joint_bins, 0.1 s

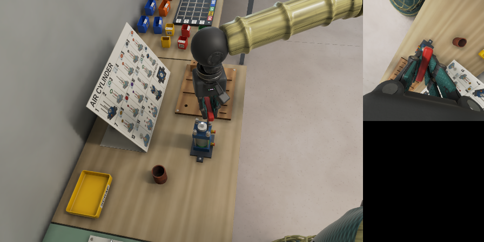R joints 158 33 42 106 -39 -81 96, 617 -161 271, 0 0 -100, 78 62 0, 17. Torso joints 452. Base. Camera 403 275 921, 33 -46 -83, -86 -51 -7

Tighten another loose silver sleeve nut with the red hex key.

121 133 138 128 122 122 89 0 128 128 128 128
